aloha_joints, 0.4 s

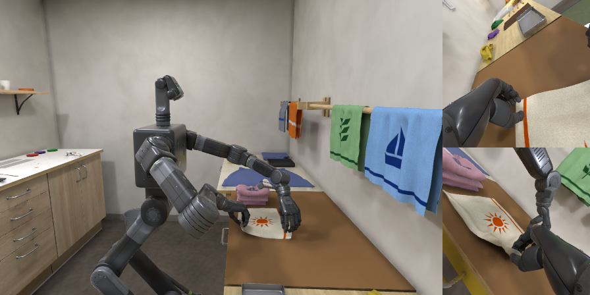R joints 56 45 -100 135 -7 -73 84, 345 -70 856, 27 11 -96, 89 36 29, 0, tips 16 42 123, 21 56 125, 4 57 125, -12 49 121, -28 53 109. L joints 73 8 -90 58 95 -46 -34, 538 -77 839, 0 1 -100, -24 97 1, 19, tips 15 -30 125, 21 -64 126, 4 -64 125, -12 -65 121, -28 -67 110. Torso joints 321. Base. Camera 324 -1166 1390, -6 98 -18, 100 5 -1
[1.276, 0.136, -1.565, 1.016, 1.664, -0.809, -0.592, 0.20, 0.015, -0.030, 0.125, 0.021, -0.064, 0.126, 0.004, -0.064, 0.125, -0.012, -0.065, 0.121, -0.028, -0.067, 0.110, 0.979, 0.789, -1.754, 2.361, -0.118, -1.266, 1.472, 0.00, 0.016, 0.042, 0.123, 0.021, 0.056, 0.125, 0.004, 0.057, 0.125, -0.012, 0.049, 0.121, -0.028, 0.053, 0.109, 0.321, 0.000, 0.000, 0.000]

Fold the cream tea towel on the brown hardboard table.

[1.253, 0.139, -1.541, 1.004, 1.692, -0.817, -0.671, 0.48, 0.015, -0.015, 0.125, 0.021, -0.079, 0.126, 0.004, -0.078, 0.125, -0.012, -0.079, 0.121, -0.027, -0.081, 0.110, 0.979, 0.789, -1.754, 2.361, -0.118, -1.266, 1.472, 0.00, 0.017, 0.053, 0.119, 0.020, 0.048, 0.122, 0.004, 0.053, 0.124, -0.012, 0.049, 0.121, -0.028, 0.053, 0.109, 0.321, 0.000, 0.000, 0.000]
